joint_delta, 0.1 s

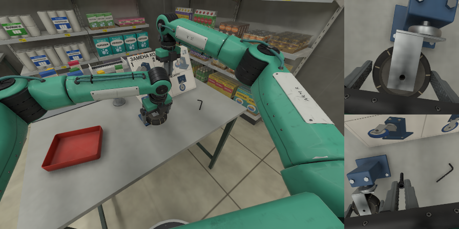R joints 102 16 -88 54 -83 100 -165, 752 -124 1075, 0 1 -100, 40 -91 -1, 11. L joints 96 12 -94 96 81 -91 107, 576 -32 959, 24 10 -97, 39 -92 0, 110. Torso joints 580. Base. Camera 138 -17 1375, 71 -15 -69, -20 -98 0

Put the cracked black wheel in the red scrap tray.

R500500500500500500500489 L500500500501501499501460 B500500500
